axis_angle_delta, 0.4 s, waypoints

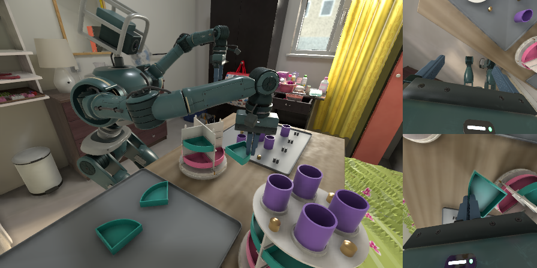R 599 -305 945, -1 1 -100, -100 8 1, 3. L 460 170 1067, 0 0 -100, -12 -99 0, 110. Base. Camera 515 -791 1240, -13 88 -46, 99 15 2

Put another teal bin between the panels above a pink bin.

right position: -4.1 7.1 -0.7; rotation: -0.01 -0.12 -0.99 4.7; gripper: 0.0
left position: 0.0 0.0 0.0
base: 0.0 0.0 0.0
